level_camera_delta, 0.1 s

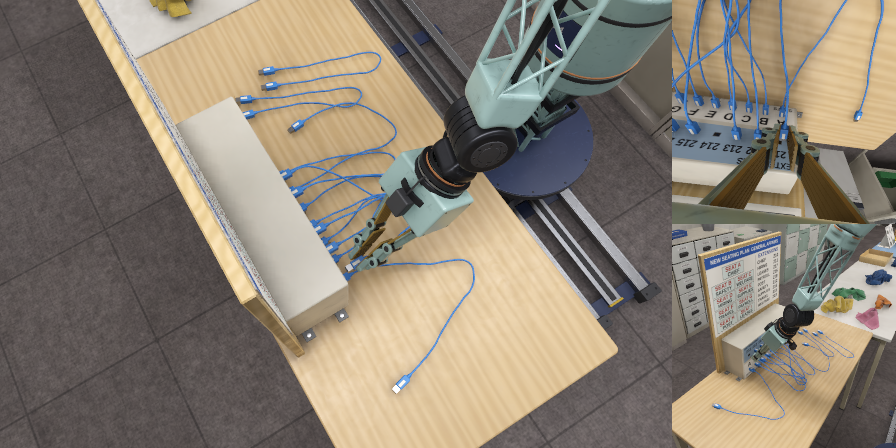R 33 931 266, -46 84 -30, 52 -1 -85, 15. Camera 1093, -2 94 33, 100 2 0

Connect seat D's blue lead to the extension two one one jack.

R490502502501501500485
